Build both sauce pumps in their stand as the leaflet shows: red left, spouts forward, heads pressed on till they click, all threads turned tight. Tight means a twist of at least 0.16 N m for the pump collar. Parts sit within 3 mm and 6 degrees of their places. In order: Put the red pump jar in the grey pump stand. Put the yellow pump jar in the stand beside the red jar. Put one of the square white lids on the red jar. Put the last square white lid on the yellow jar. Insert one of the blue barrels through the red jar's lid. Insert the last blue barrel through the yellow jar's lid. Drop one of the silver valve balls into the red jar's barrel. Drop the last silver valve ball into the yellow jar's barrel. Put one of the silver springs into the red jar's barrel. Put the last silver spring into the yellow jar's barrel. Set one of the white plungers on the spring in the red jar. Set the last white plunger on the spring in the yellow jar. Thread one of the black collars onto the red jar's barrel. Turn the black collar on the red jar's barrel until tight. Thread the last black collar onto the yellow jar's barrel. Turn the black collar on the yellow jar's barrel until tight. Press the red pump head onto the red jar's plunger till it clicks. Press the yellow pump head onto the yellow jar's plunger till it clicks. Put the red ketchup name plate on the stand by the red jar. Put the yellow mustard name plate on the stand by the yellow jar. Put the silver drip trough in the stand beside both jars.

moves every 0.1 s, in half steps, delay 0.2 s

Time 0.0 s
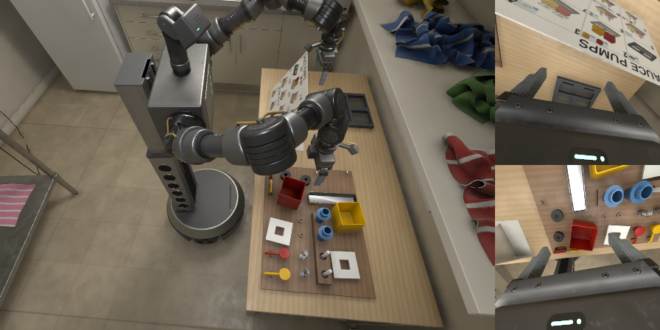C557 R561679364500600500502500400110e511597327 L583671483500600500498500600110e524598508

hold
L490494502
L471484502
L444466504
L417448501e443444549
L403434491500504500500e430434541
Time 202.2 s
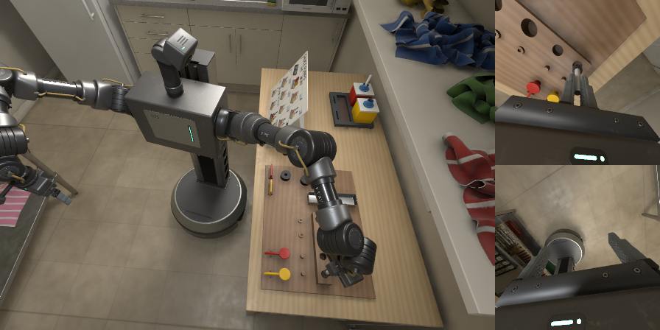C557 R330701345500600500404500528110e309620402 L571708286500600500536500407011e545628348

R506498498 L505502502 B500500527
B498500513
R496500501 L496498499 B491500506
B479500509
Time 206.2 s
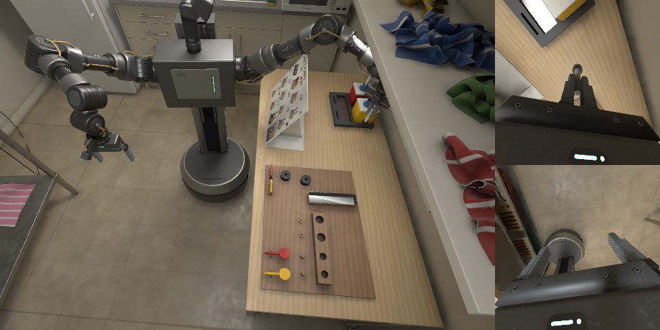C557 R373701387500600500400500496110e335620436 L640687447500600500564500423011e578616481

L547468598
L545470596
L542476588
L533500566
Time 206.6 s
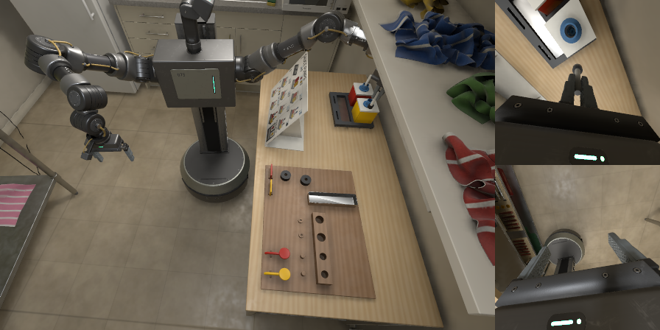C557 R373701387500600500400500496110e335620436 L649681466500600500564500423011e581617485

L522522547
L511532523
L504530508
L500520500
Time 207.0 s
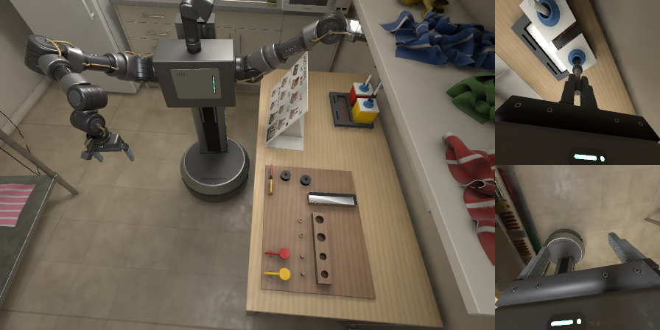C557 R373701388500600500400500496110e335620436 L655681478500600500564500423011e583620488

L498512500
L498506500
L500504500
hold
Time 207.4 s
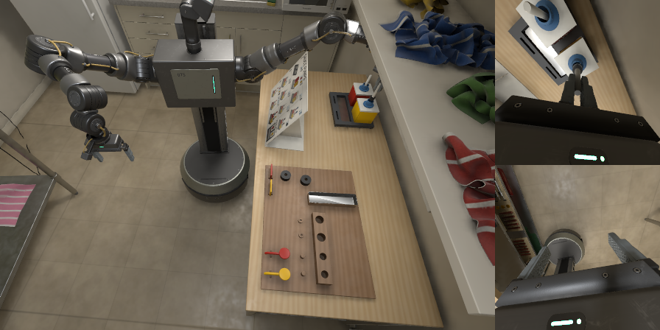C557 R373701387500600500400500496110e335620436 L655686479500600500564500423011e584621490

hold
hold
L498502500
L498504500
L498508500
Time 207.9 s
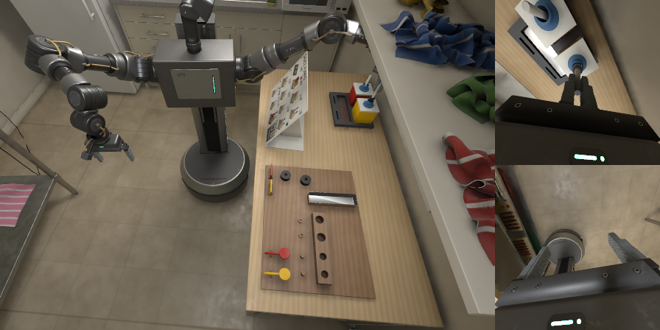C557 R373701387500600500400500496110e335620436 L656686479500600500564500423011e584621490

L500510500
L500512500
L500512500
L500512500
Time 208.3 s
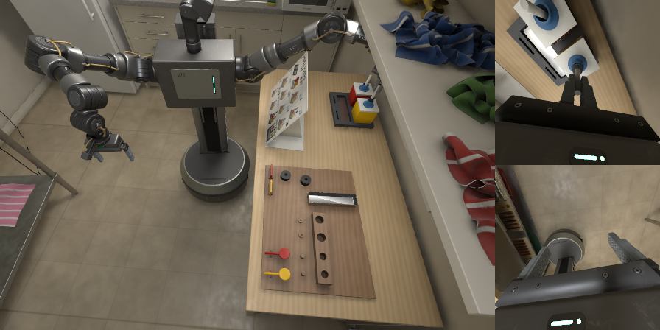C557 R373701387500600500400500496110e335620436 L655688479500600500564500423011e585621491

L500512500
L500512500
L500512500
L498512500
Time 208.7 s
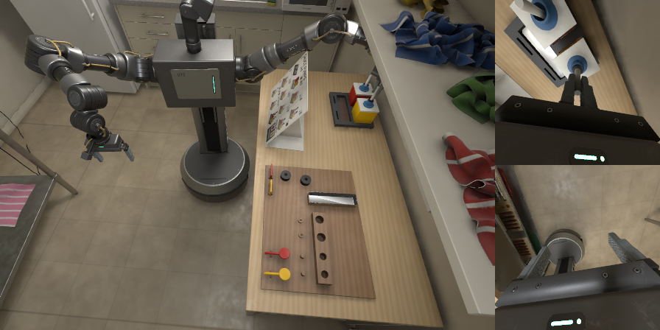C557 R373701387500600500400500496110e335620436 L655690479500600500564500423011e585622492

L498512500
L500512500
L500512500
L500512500
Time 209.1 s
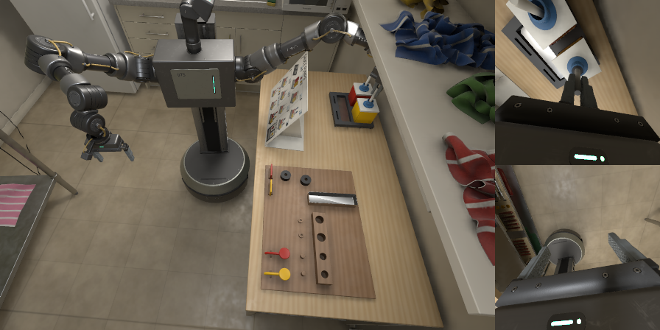C557 R373701387500600500400500496110e335620436 L655693479500600500564500423011e586623493

L500512500
L500512502
L500512500
L500510500
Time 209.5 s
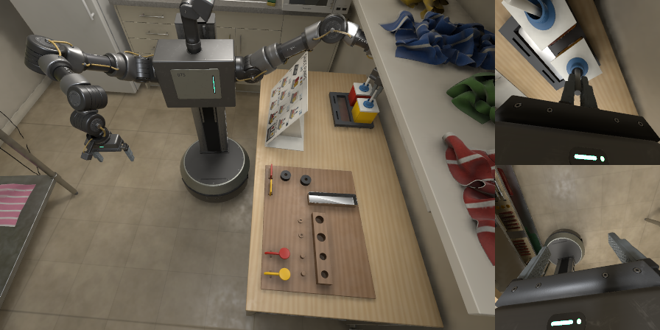C557 R373701387500600500400500496110e335620436 L655695479500600500564500423011e587623494

L500510500
L500508500
hold
hold
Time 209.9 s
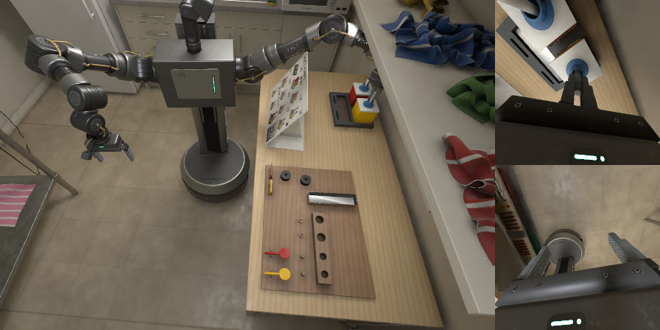C557 R373701387500600500400500496110e335620436 L655697479500600500564500423011e587624494

hold
L500502500500500500511
hold
hold
hold
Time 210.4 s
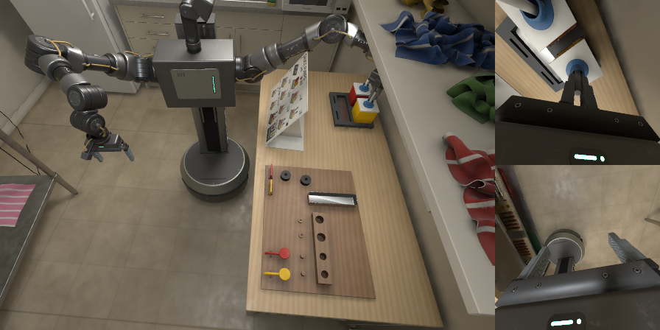C557 R373701387500600500400500496110e335620436 L655698479500600500564500423011e587624494

L498496500
L498482500
L500464500
L500446500
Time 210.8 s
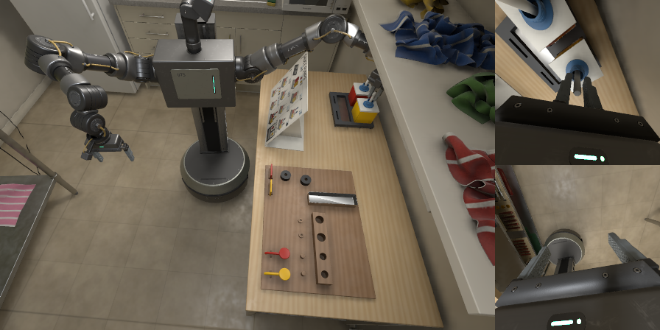C557 R373701387500600500400500496110e335620436 L655698479500600500564500423022e587624494

L500436500
L498444500
L500460500
L500482500
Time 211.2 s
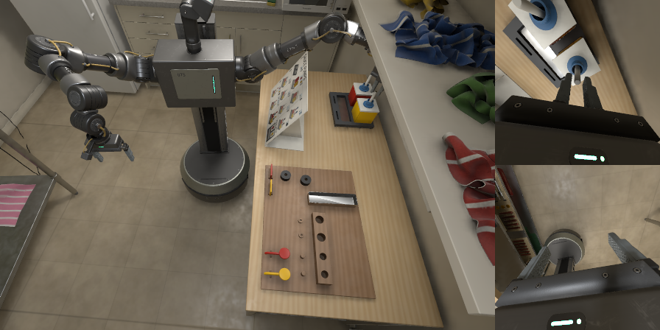C557 R373701387500600500400500496110e335620436 L655687479500600500564500423022e584621491

hold
hold
hold
hold
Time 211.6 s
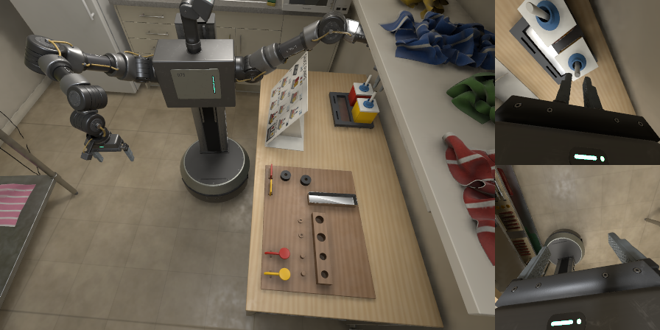C557 R373701387500600500400500496110e335620436 L655684479500600500564500423022e584620490

B500500496
B500500485
B500500468
R496500500 L496498496 B500500452
R494502501 L493496495500500500500 B500500439
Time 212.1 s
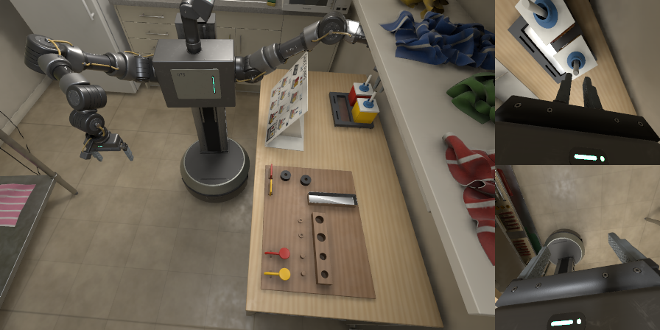C557 R372701389500600500400500498110e334620437 L655684476500600500563500422022e583620487

R494502501 B500500432
L498498498 B500500427
B500500427
B500500433
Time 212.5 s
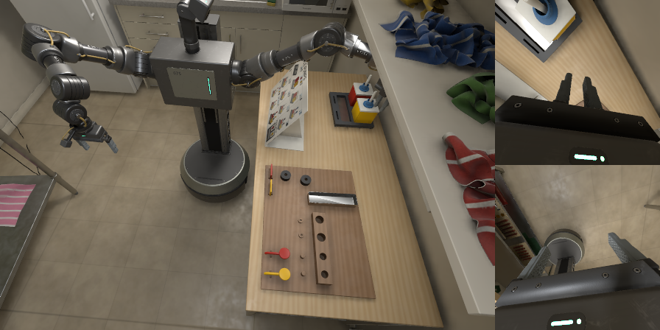C557 R348701404500600500401500516110e319620463 L643684436500600500547500412022e574620458

B500500443
B500500456
L503500503 B500500472
L504502505
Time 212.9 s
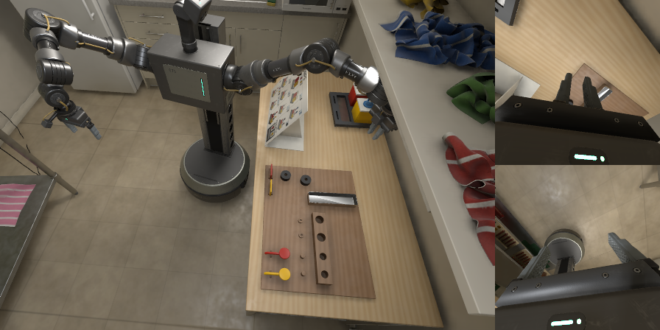C557 R330701422500600500405500533110e312620481 L626684404500600500532500405022e564620440

R505498497 L507502505
hold
hold
L497498499
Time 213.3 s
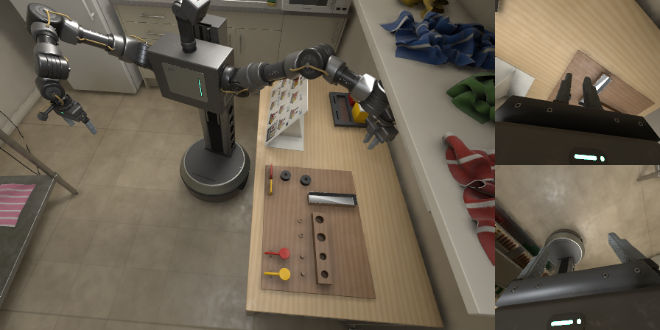C557 R326701428500600500407500537110e311620487 L621684396500600500527500404022e560620435

hold
R498500501
hold
hold
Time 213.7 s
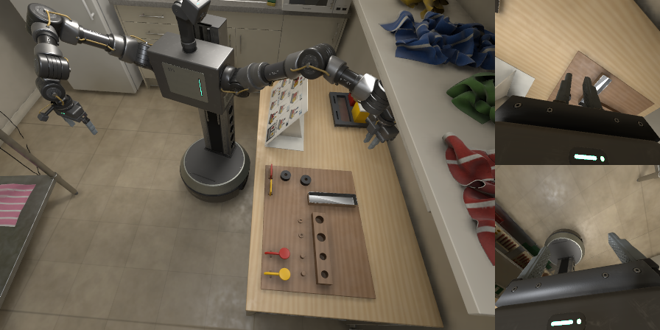C557 R326701427500600500407500537110e311620487 L621684396500600500527500404022e560620435

hold
L498498501500500500540
L493492499500500500540
L486486498500498500540
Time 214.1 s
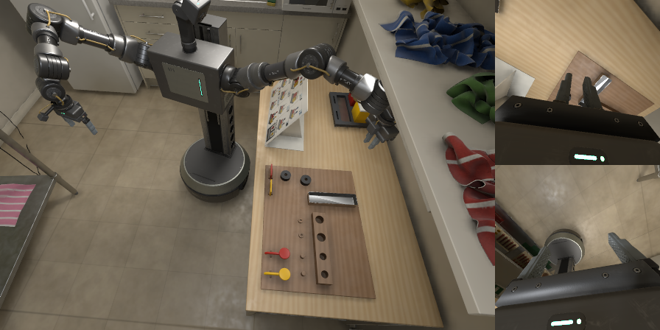C557 R326701427500600500407500537110e311620487 L621684396500600500527500404022e560620435

L477492498500492500540
L468506498500484500528
L444528495500474500500
L419544492500466500500
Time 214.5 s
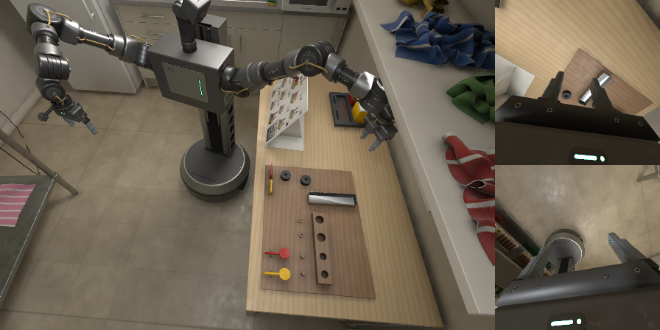C557 R326701427500600500407500537110e311620487 L618683396500600500530500405058e559618436

L401552490500460500500
L394552491500458500500
L392554490500458500500
L394556489501458502500
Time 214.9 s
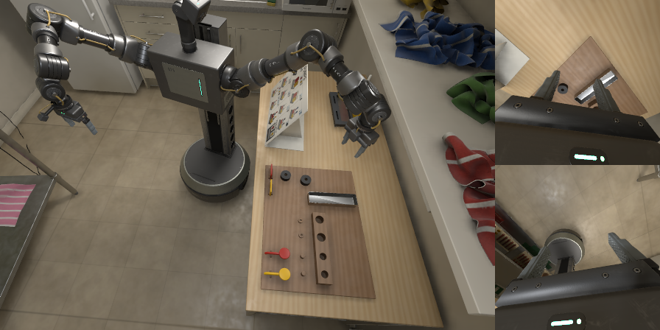C557 R326701427500600500407500537110e311620487 L600692394501600500554500416064e563615448

L394558489501458502500
L393556489501458502500e526528507
L393556489499456503500e522530495
L393556489499456503500
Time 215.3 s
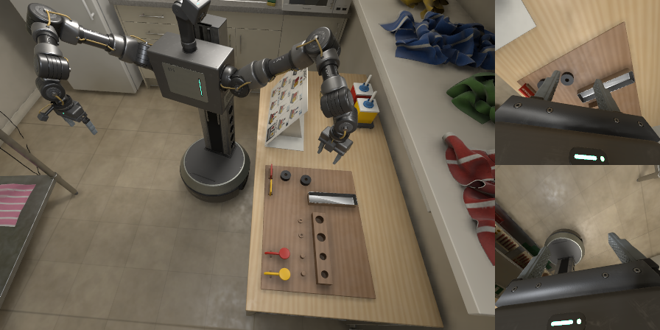C557 R326701427500600500407500537110e311620487 L582702392501600500573499432064e568619452

L393556489501458502500
L396556490501458502500
L408550491501462502500
L422542492498468501500
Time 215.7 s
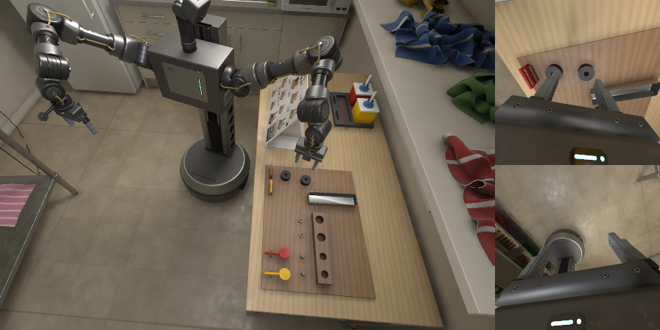C557 R326701427500600500407500537110e311620487 L561712390501600500589499455064e571625450

L446530496500478500500
L467524497501486502500
L483524497501492502500
L491528500
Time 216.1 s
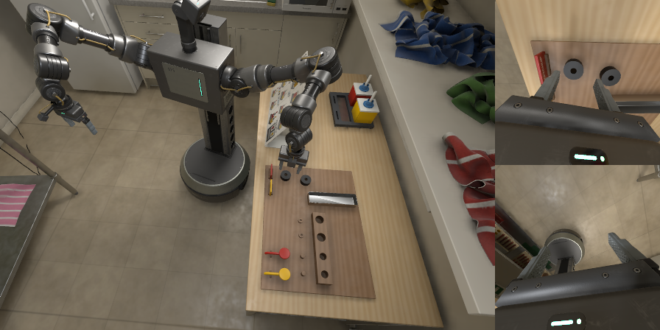C557 R326701427500600500407500537110e311620487 L548720388501600500596499473064e572630442

L496522502
L498514501
L500506500
hold
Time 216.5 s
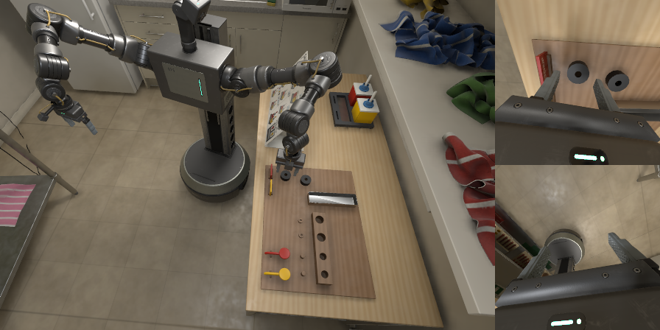C557 R326701427500600500407500537110e311620487 L546725388500600500597500475064e572633440

hold
hold
L503512501
L504528503
L502538504
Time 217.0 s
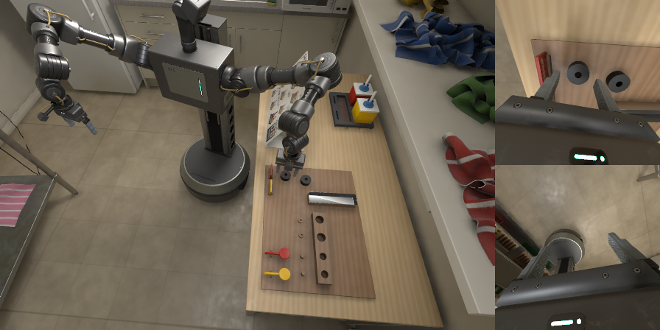C557 R326701427500600500407500537110e311620487 L546725388500600500597500475064e572634439

L501536502
L500526500
L500516500
hold
